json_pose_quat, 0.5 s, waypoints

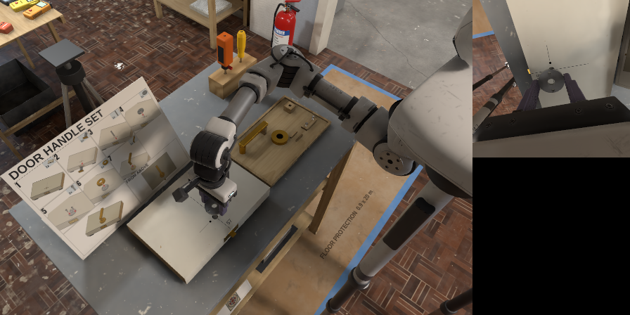R 465 411 127, 0 1 -100, 98 21 0, 48. Base. Camera 92 652 926, 45 -38 -81, -64 -77 0
{"arm": {"position": [0.465, 0.411, 0.127], "rotation": [0.003, -0.629, -0.777, -0.001], "gripper": 0.048}, "base": [0.000, 0.000, 0.000]}

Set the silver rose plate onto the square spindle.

{"arm": {"position": [0.465, 0.411, 0.115], "rotation": [0.003, -0.630, -0.776, -0.002], "gripper": 0.038}}
